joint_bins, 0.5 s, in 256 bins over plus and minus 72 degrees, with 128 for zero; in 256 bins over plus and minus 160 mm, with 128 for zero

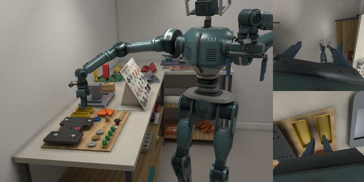R joints 80 68 -109 51 105 -66 44, 433 -623 64, 0 0 -100, -90 -44 0, 26. L joints 131 51 -116 86 -66 99 -149, 476 325 392, 0 0 -100, 0 -100 0, 110. Torso joints 492. Base. Camera 1488 565 673, -76 -56 -32, -58 81 -4

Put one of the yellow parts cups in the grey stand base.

119 121 131 113 135 130 121 37 128 128 128 128 128 128 128 255 128 128 128 128
